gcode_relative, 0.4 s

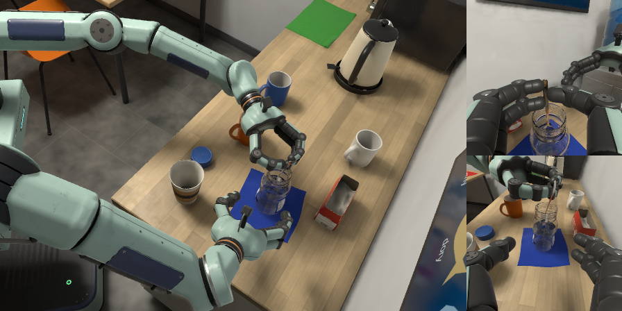R 769 -306 161, 56 66 -50, 77 -64 1, 100, tips 0 -62 176, 15 61 178, -15 61 178. L 857 -221 205, 26 -96 -13, -97 -26 1, 1, tips 0 15 158, 15 -9 161, -15 -9 160. Camera 547 -678 941, 20 55 -81, 97 -20 11

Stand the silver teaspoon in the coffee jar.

T1 G91 G1 X0.0 Y-0.2 Z0.0 A0.0 B0.0 C0.0 S100.0
T2 G91 G1 X0.3 Y-0.2 Z-11.0 A0.0 B0.0 C0.0 S0.0
